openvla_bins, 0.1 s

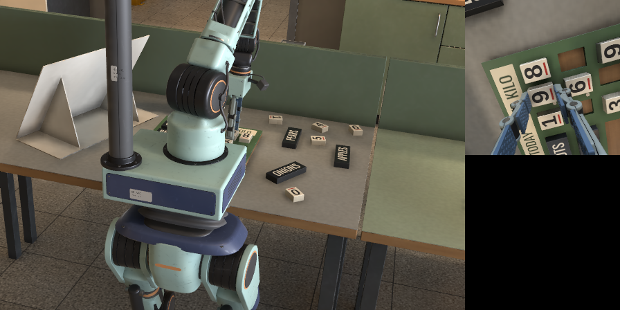R 0 -79 1960, -11 89 43, -25 40 -88, 43. Base. Camera 850, 6 -89 -45

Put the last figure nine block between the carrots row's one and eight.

127 129 128 129 129 126 62 128 128 128
